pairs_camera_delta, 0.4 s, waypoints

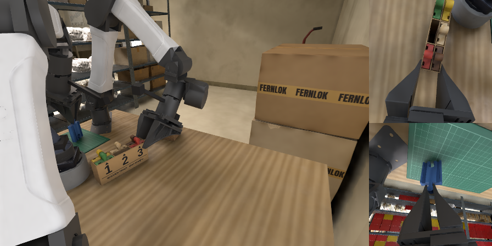R -335 -12 572, -38 74 55, -8 57 -82, 10. L -113 50 497, -36 93 -11, -76 -22 61, 32. Camera 309, -2 -90 -44

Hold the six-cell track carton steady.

R: position x=+6 y=-11 z=-13 rotation rx=+0.0 ry=+1.0 rz=+0.6 grip=-5 | L: position x=+0 y=+0 z=+0 grip=-3
